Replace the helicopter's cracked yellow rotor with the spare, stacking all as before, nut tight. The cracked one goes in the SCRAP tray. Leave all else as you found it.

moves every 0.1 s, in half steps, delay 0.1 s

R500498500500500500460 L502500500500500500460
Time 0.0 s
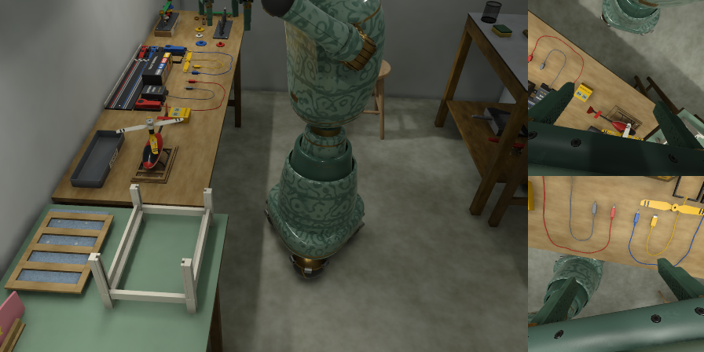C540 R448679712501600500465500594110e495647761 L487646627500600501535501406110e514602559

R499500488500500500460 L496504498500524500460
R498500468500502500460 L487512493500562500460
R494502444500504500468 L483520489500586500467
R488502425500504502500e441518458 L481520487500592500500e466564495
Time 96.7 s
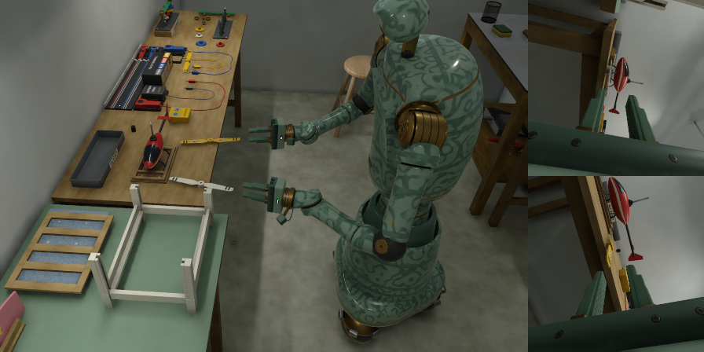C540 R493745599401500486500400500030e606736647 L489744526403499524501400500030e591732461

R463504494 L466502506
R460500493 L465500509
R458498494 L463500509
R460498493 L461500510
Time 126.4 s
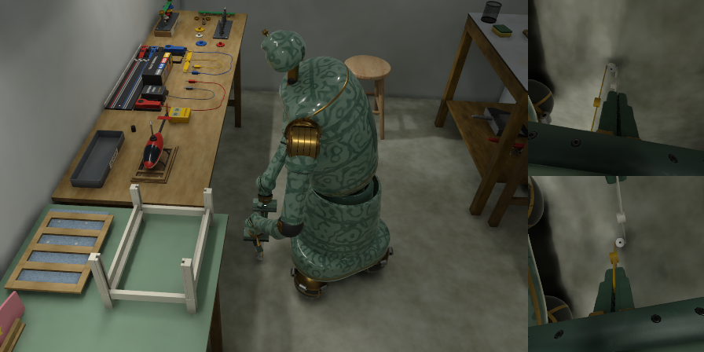C540 R512892627497595467400499504002e546792687 L503891598503595532400501505002e532791535

R494508501501504506500 L506508499
R494506501 L506506499
R494504501 L506504499
R494502501
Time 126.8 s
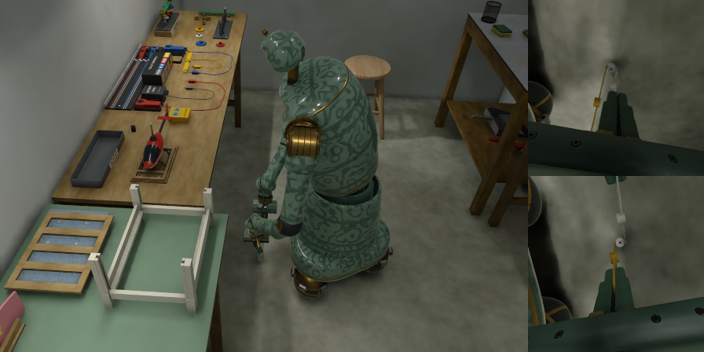C540 R512894627497595468400499505002e546792686 L503892598503595532400501505002e531791536

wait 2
L506500499
R494502501
L506502499
R494502501
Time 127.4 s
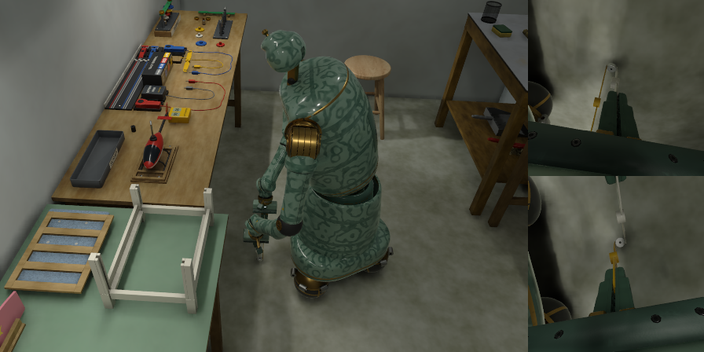C540 R512894627497594467400499505002e545792685 L503893598503595532400501505002e531791536

R494502501 L504502500
R496502502 L504502500500502496500
R496500502500502504500 L503500501
R498500501
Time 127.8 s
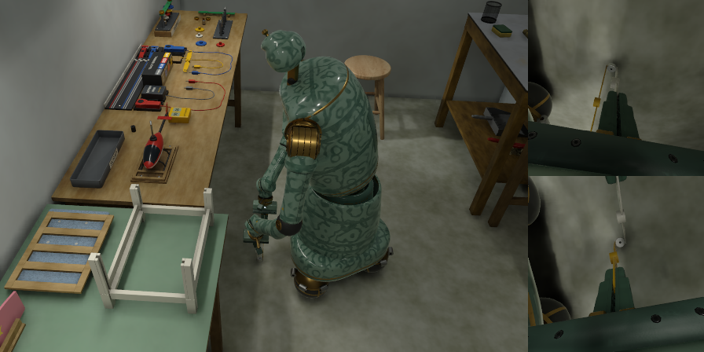C540 R512895627497595467400498505002e545792685 L503893598502595533400501505002e531791536

R500500500501502502500 L500500500498502496500
L500500500499502498500
R502498499 L498498501
L498498501500502500500
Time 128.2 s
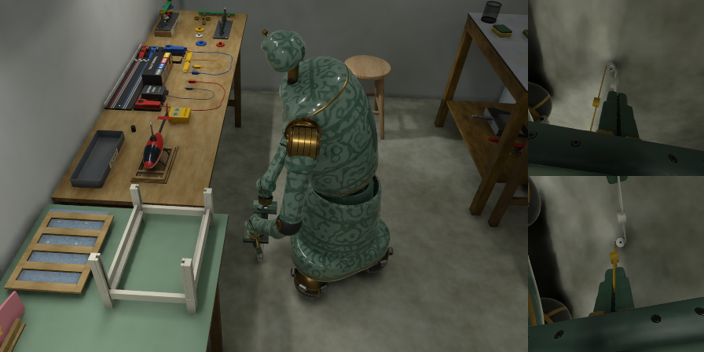C540 R512895627497595468400499505002e546792685 L502893598503595532400501505002e531791536

R502500499500500500500 L498500501
R502502499 L498502501500500500500
R504502498 L498502501
R504504498 L500502500
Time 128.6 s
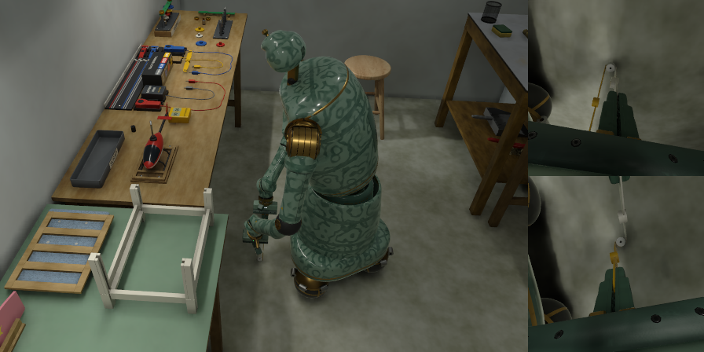C540 R512895626497595468400499505002e546792685 L502894599503595532400501506002e530791537

R501504497 L500504500
R499504498499500498500 L498504501
R501502497 L500502500
hold
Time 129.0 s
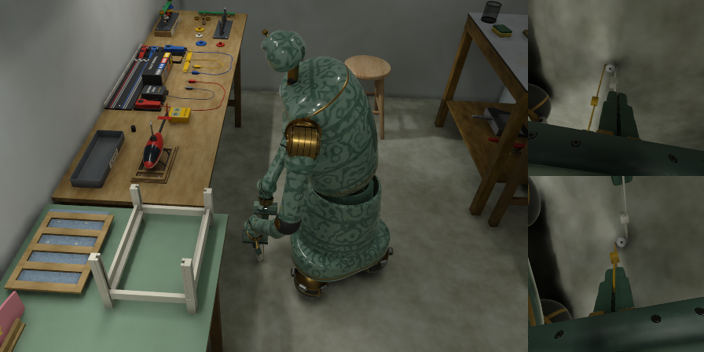C540 R512896626498594467400499505002e545792684 L502895599503595532400501506002e530792538

R500500500 L501500502501500502500
hold
hold
hold
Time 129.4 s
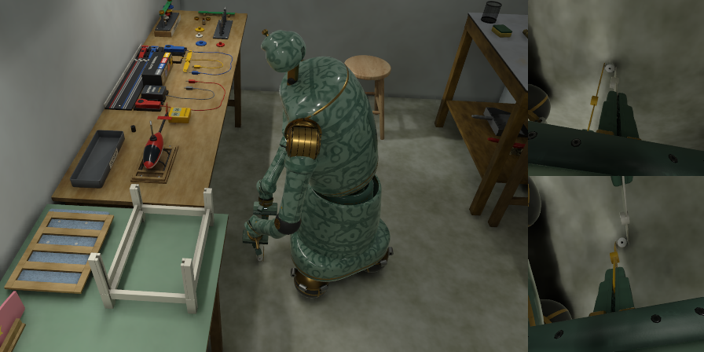C540 R513896626498594467400500505002e545792684 L502895599502595533400500506002e530792538

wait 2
R498500501 L502500499
R496500500
L504500498
R497500499501500502500 L504498498499500498500
L503498501
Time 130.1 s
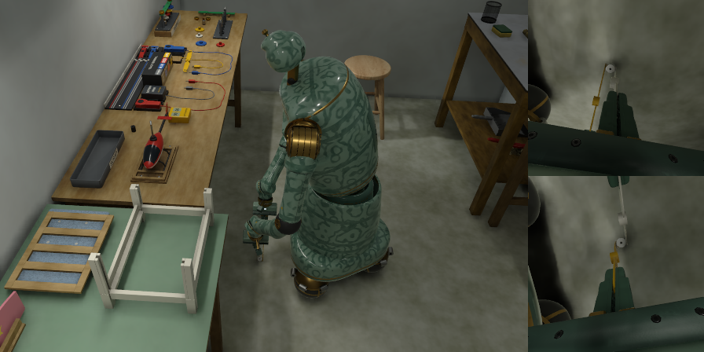C540 R512896626498595468400499505002e544792683 L502895599502595532400500506002e530792538

R496500502 L503500501
L504500500501500497500
R496500500502502504500 L504498500500500496500
R496498500501502506500 L504498500
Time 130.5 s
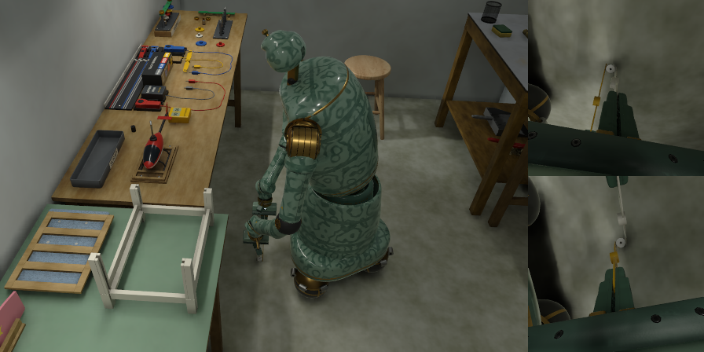C540 R512896626498595468400500505002e544792683 L502895599502595532400501505002e530792538

R494498501 L506498499
R494496501 L506496499499502494500
R494492501 L506492499
R494488501501502506500 L506488499
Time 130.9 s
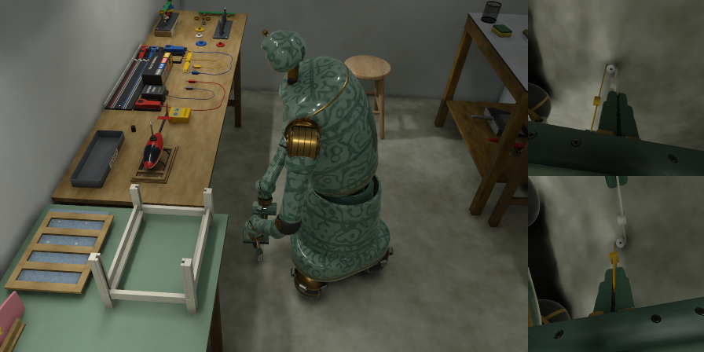C540 R512895626498595467400499505002e544792684 L502894599503595532400501505002e531792537

R494484501 L506484499
R493482503 L506482499
R495484502 L506484499
R494488501501502506500 L506488499
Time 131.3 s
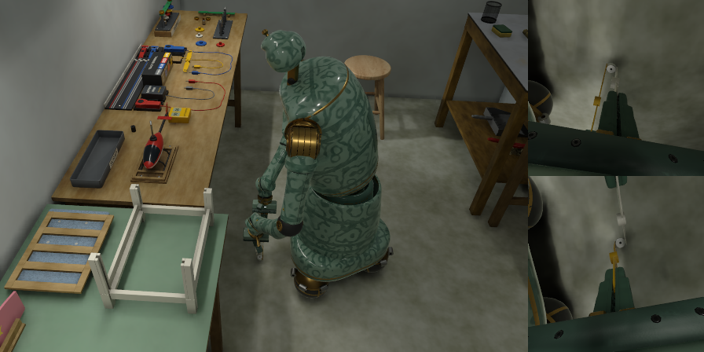C540 R512892626498595467400499505002e546792686 L503891599502595532400501505002e532791535

R494492501 L506492499
hold
hold
hold
R494496501 L506496499
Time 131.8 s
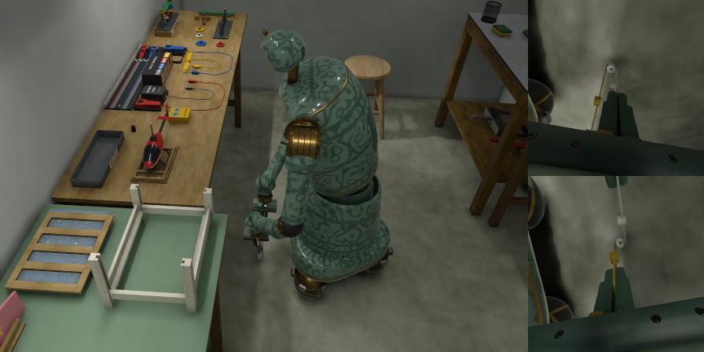C540 R512891626498595467400499504002e546792687 L503890599503595532400501505002e532791534

R494494501 L506494499
R495490502 L506490499
R493484503 L506484499
R492480501 L508480499
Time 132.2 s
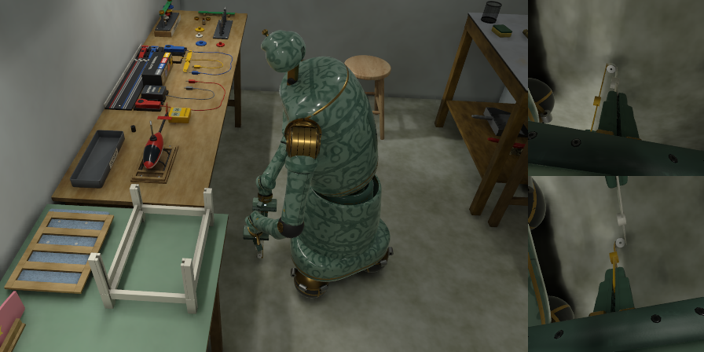C540 R511889626498594467400499504002e547792688 L502887599502595532400501505002e533791533

R494478501 L508478499
R495478502 L506480499
R495482502 L506482499
R492488501 L506488499
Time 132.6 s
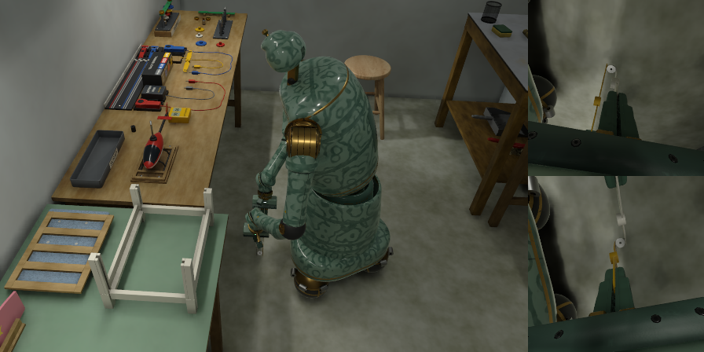C540 R512885626498594467400499504002e549791690 L503883599502595532400501505002e534790530

R492492501 L506492499
hold
hold
R495498502
hold
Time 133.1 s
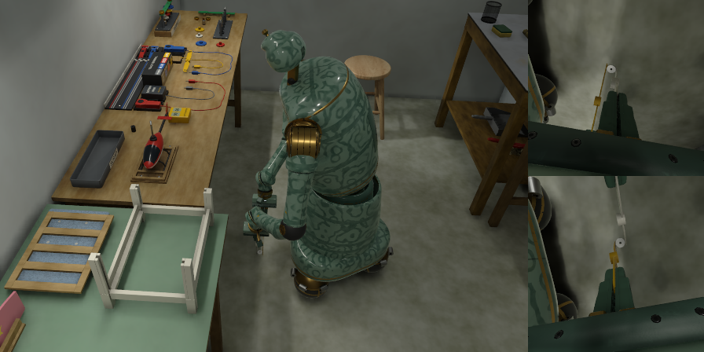C540 R511884626498594467400499504002e549791691 L503882599502595532400501505002e534790529

hold
R492498501
R492496501 L508498499
R492494501501502508500 L508494499
R492494501 L508494499
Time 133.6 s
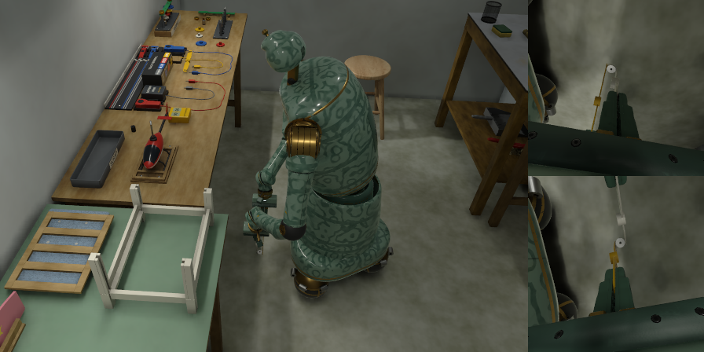C540 R511883626498595467400499504002e549791691 L503882599502595532400501505002e534790529

R492494501 L508496499499502492500
hold
L508498499
hold
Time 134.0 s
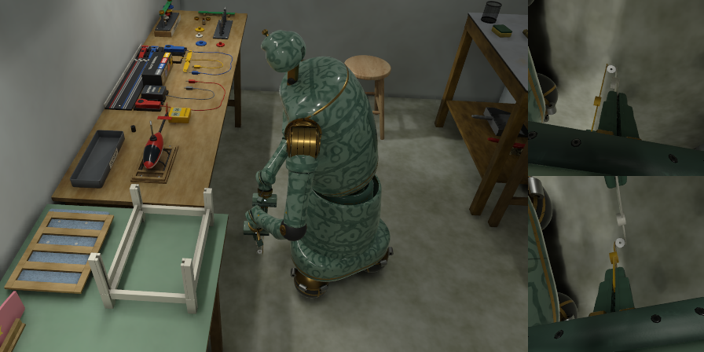C540 R511883626498595467400499504002e549791691 L503881598502595532400501505002e534790529

R493498503
hold
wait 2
R490490502e508492499 L504492500e492492501
R488476503501504508500e508478499 L503476501499502494500e492478501
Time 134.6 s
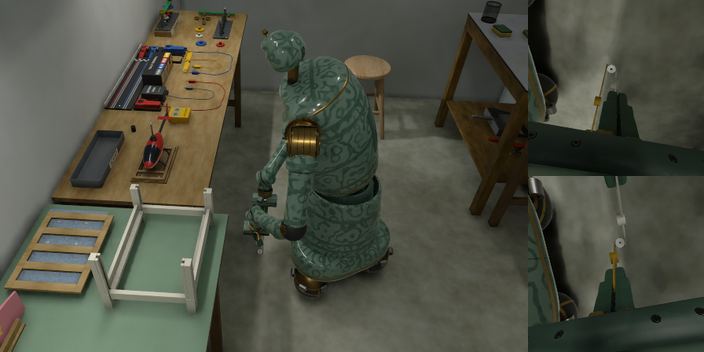C540 R511882626498595467400499504002e550790691 L502880599502595532400501505002e534789529

R487460501e509464500 L504462500e494464501
R490450502501502508500e512458501 L506452499499504494500e496458500
R492448501e513458501 L508450499e497456499
R494456501e513458499 L510456498e497458503
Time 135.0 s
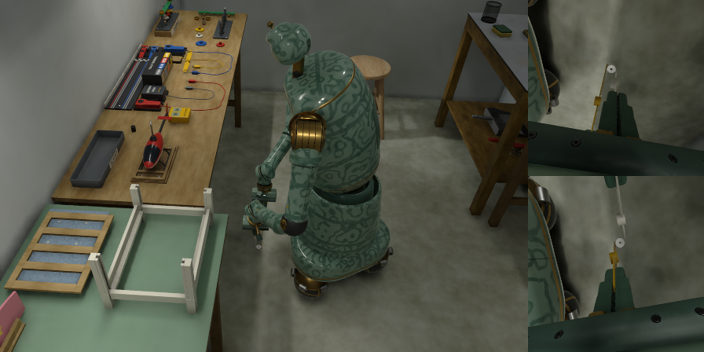C540 R510871626497595468400498504002e550782692 L502870599501595533400500505002e535780528

R494460501e512460497 L511462500e496458506
R496460502e512460497 L512464501e496458506
R498466501501504506500e511460495 L513468499e495458509
R498480501e507464490 L513480499498502490500e496462515
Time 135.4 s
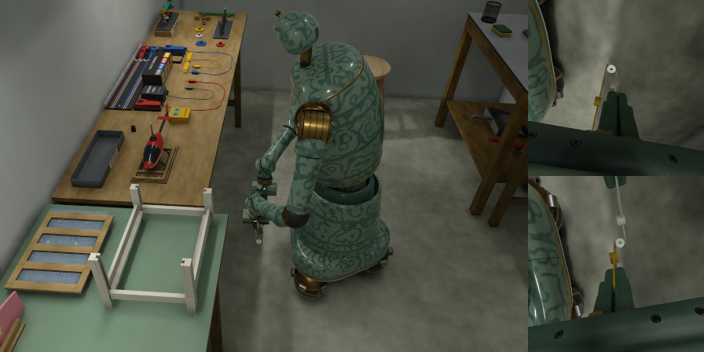C540 R511863626497595468400498504002e551773691 L502862599501595533400500505002e536771529

R498492501 L513494501
R496500502501502506500
R494500501
hold
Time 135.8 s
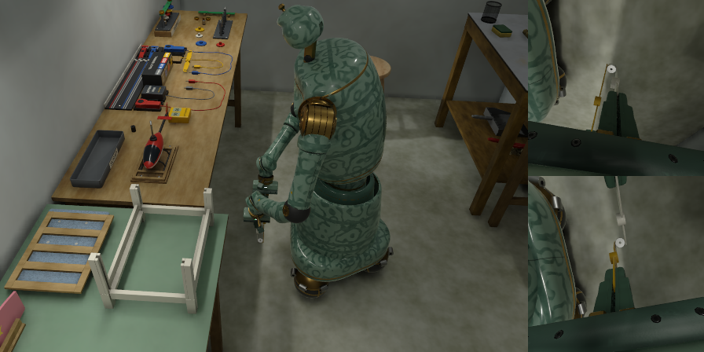C540 R511863626498595468400499504002e551770690 L503861599502595532400501504002e536769530

hold
hold
R492492501 L506494499
R489482500e508484499 L504484498e493482503
R487468501e508468494 L504470498e494466507
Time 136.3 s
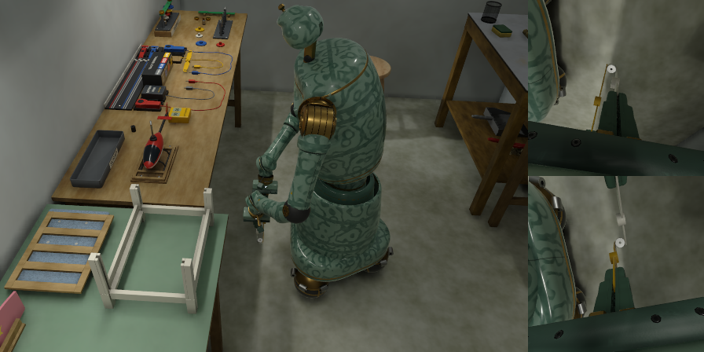C540 R511862626498595468400499504002e551769690 L503860599502595532400501505002e536768530

R489456500e509458496 L506458499499502494500e496456506
R492450501e513458501 L508452499e498454501
R494448501500504509500e514458502 L506450499499504494500e500456500
R494452501e512458501 L508454499e500456504
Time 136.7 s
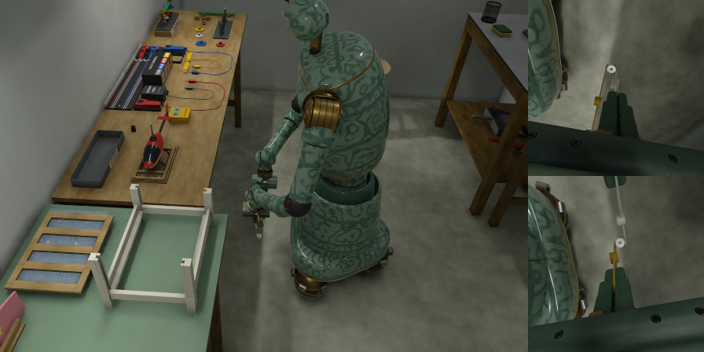C540 R510852626497595468400498504002e552760690 L502850599501595532400500504002e537758530

R494458501e509458496 L509460500e499456507
R491458500e508458494 L509462500e498456510
R493458499e510458493 L508460499e498456510
R494458501e511458495 L508460499e498456510
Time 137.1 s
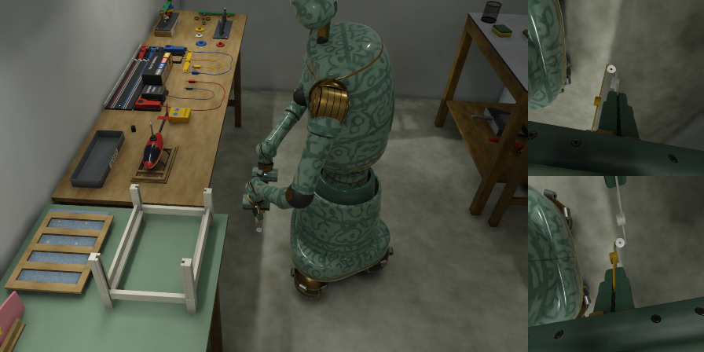C540 R510842626496595468400498504002e553750689 L502840599501595532400500505002e538748531

R496458500e509458496 L509462500e499456512
R494460501501502506500e508458494 L511462500e499456512
R494458501e508458494 L511462500e500456511
R494458501e509458496 L511462500e500456511
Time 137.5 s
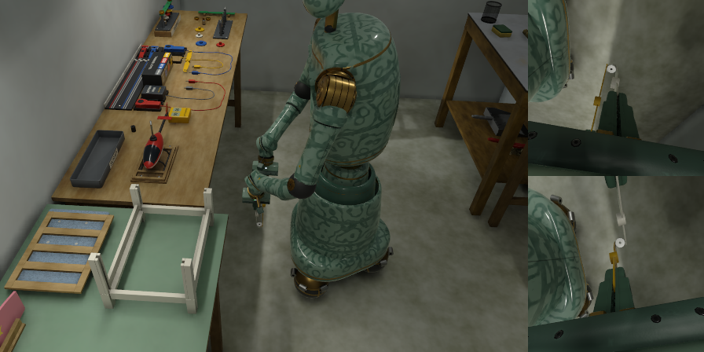C540 R510833626497595468400498504002e553740688 L502831599501595532400500505002e539738532

R496460500e511458495 L510462498e499456513
R496460500e510458493 L511462500e500456515
R496464500e509458490 L511468500499502492500e500456520
R496476500500504504500e507464486 L511478500e499462522
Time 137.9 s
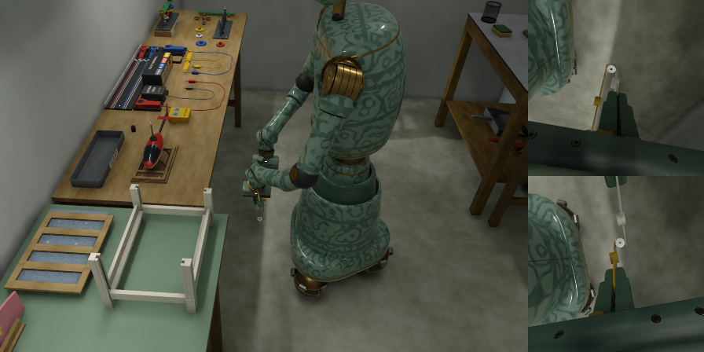C540 R511824626497595468400498504002e554730686 L502823599501595532400500505002e540729535

R496488500e508482492 L511492500500502489500e498480516
R496496500
hold
hold
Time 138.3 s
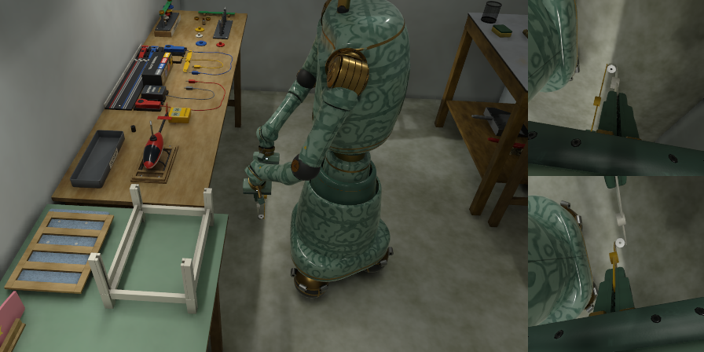C540 R511823626498595468400499504002e554728684 L503821599503595532400502504002e541727537

L508498499499504494500
hold
R492496501 L508496499
R492492501 L506494499
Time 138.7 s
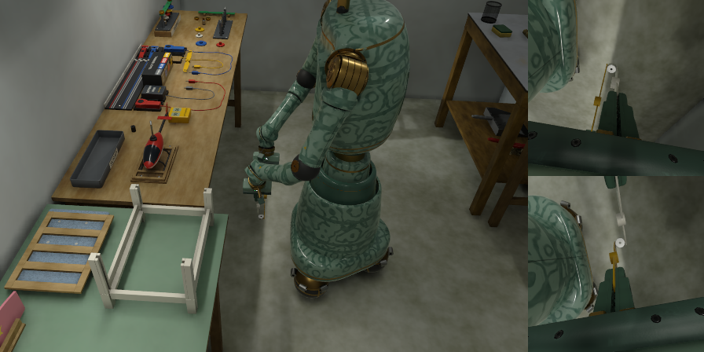C540 R511823626498595468400499504002e554728685 L503821599503595532400501505002e541727536

R492484501 L506486499
R491476500 L508478499
R492470501 L508472499
R492464501 L508466499
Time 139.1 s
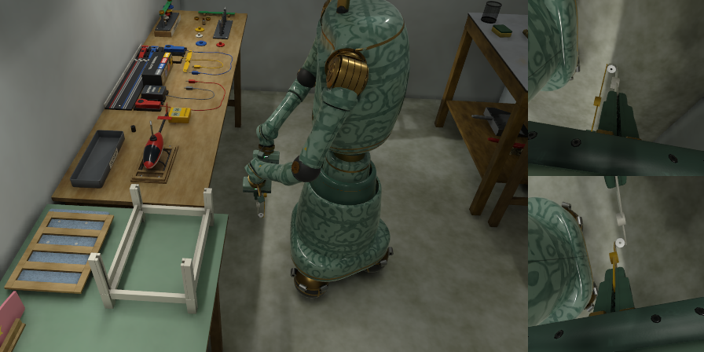C540 R511819626498595468400499504002e555727688 L503817599502595532400501505002e541726533

R492460501 L508462499
R493460503 L508462499
R495460502 L508462499
R493460503 L508462499
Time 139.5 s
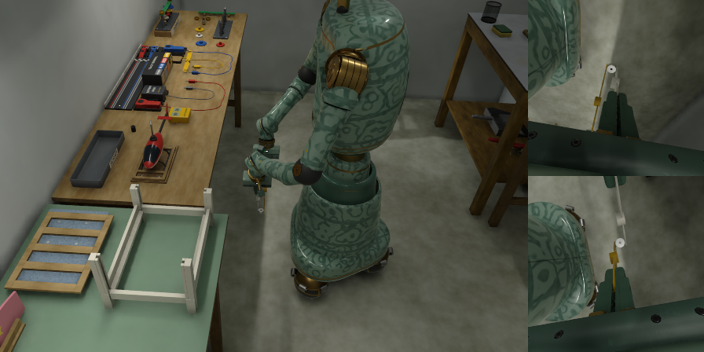C540 R511811626498595468400499505002e556727692 L503809599503595533400501505002e542725528

R492464501501502508500 L508466499
R492470501 L508472499
R493478503 L508480499
R491486504 L508488499
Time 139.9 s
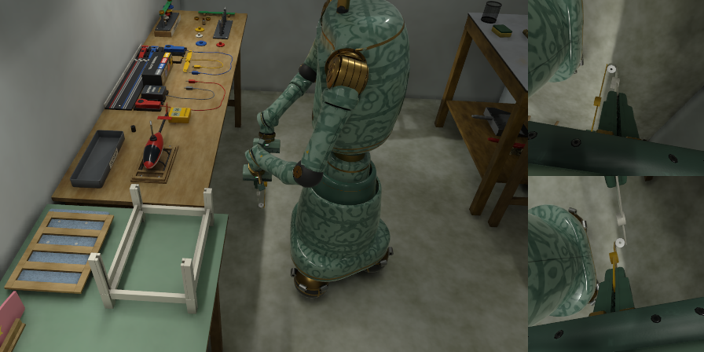C540 R512804626498595468400499504002e557726695 L503802598503594533400501505002e542724525

R491492504 L508494499
hold
hold
R492498501
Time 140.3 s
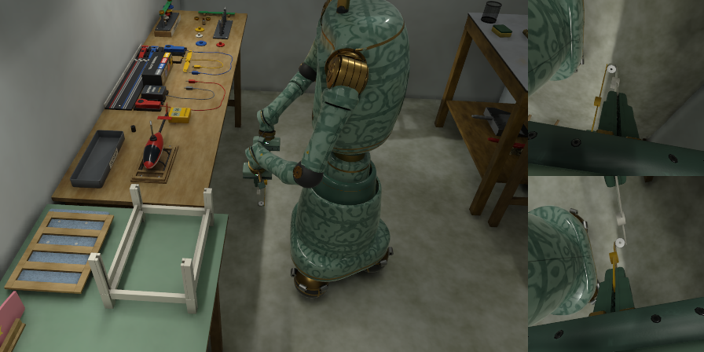C540 R511803626498595467400499504002e557726695 L503801598503594533400501505002e542724525

R492494501 L506496499
R490484502e505486502 L506486499e493484503
R490474502e505472502 L506476499499502494500e493470505
R490464502e506462499 L506466499e493458505
R494456501e507458501 L508458499e493454505
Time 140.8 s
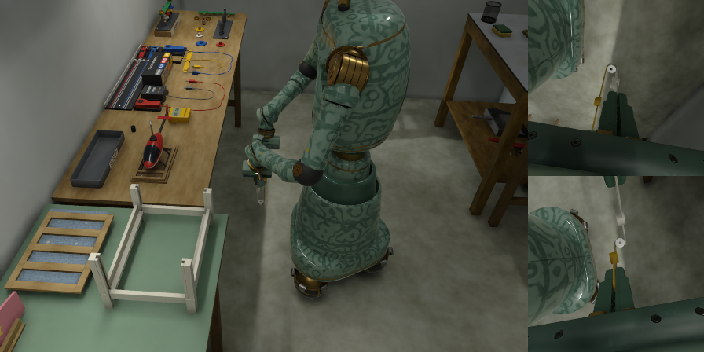C540 R511798626498595468400499504002e557720695 L503797598502594533400501504002e541718525

R492448501e507454506 L508450499e495452502
R493450503e509456505 L508452499e495452502
R495456502e510458502 L506458499e494454507
R494460501e509458500 L506462499e495456509
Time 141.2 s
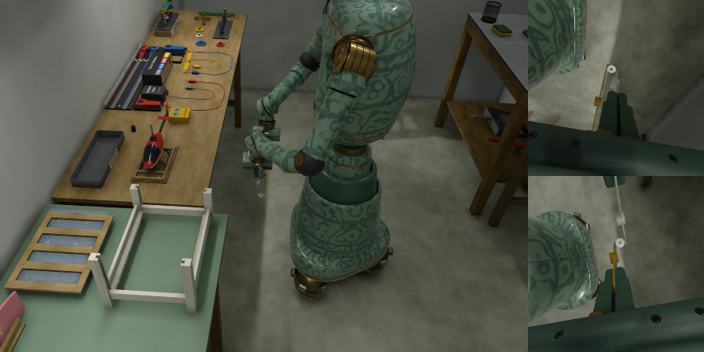C540 R511788626497595468400499504002e557710695 L502786598502594533400500504002e542708525

R492460501e509458500 L508460499e496456506
R493458503e509458500 L508458499e496456506
R495460502e509458500 L508462499e497456508
R495460502e509458500 L509462500e495456509
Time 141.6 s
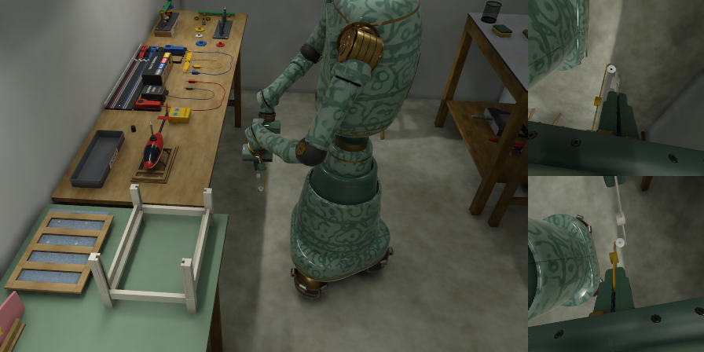C540 R511779626497594467400499504002e557701695 L502777598502594533400500504002e542698525

R494462501e508460499 L509464500e495456509
R494460501e508460499 L508462499e495456509
R494458501e509460500 L508462499e497456508
R495460502e509460500 L509462500e497456508
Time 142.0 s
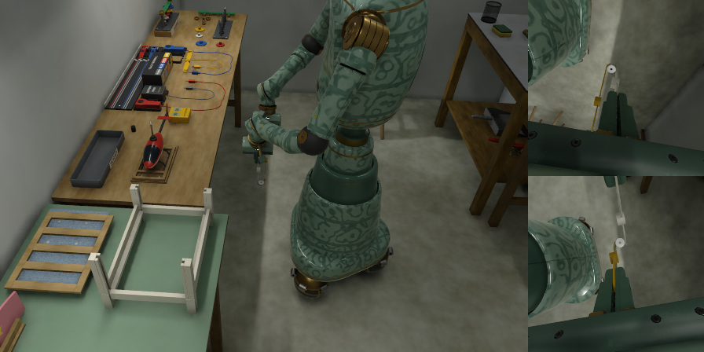C540 R511770626497595468400499504002e557691694 L502768598502594533400500504002e543689526

R495462502e508460499 L509464500e496458511
R494460501e506460499 L509462500e496456511
R494458501e506458499 L508460499e495456509
R494458501e507458501 L508460499e495456509
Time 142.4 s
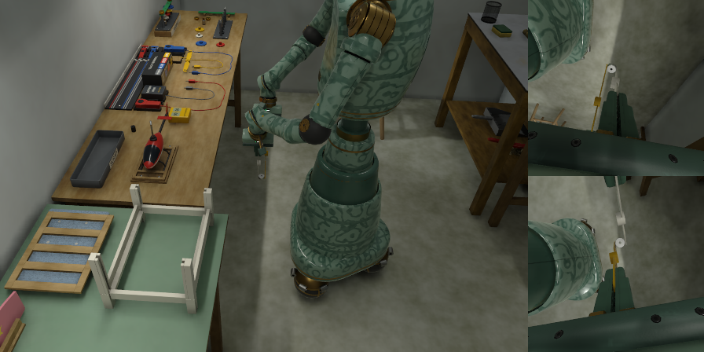C540 R511761626497595468400499504002e558681693 L503759598502594533400500505002e543679527

R494460501e509460500 L508464499e495456509
R494466501e507460497 L509470500e497458512
R494476501e507464495 L508478499e497464517
R495488502e506480499 L508490499e497478512
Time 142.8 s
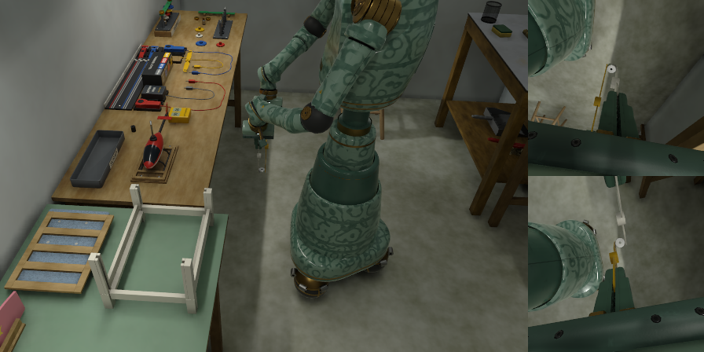C540 R511753626497595468400499504002e558672692 L503752598502594533400501505002e544670528

Re506496504
R492498501
hold
hold
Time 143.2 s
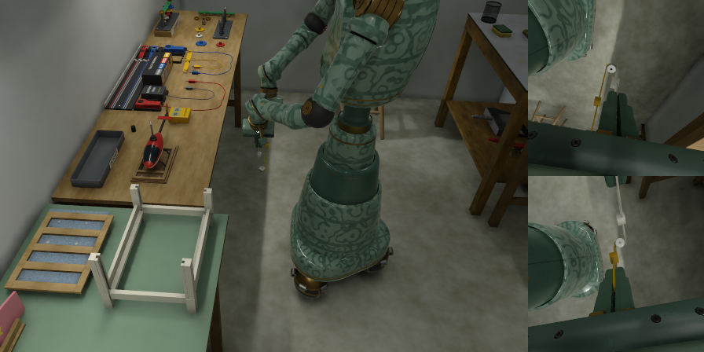C540 R511753626497595468400499504002e558672692 L503751598502594533400501504002e544670528

hold
R492494501 L506496499
R492484501e508488503 L506486499e494484507
R493470503e508472503 L506472499e495470509
R493458503e507460501 L507460501e495458509
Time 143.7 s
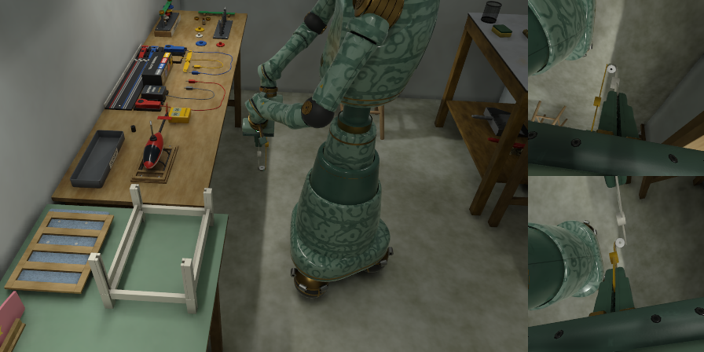C540 R511750626497595468400499504002e558669692 L503749598502594533400501504002e544667528

R492450501e506458504 L509452500e495454504
R492446501e505456507 L506448499e495454502
R492452501e507458506 L506454499e495456504
R492458501e508460503 L506460499e494458507
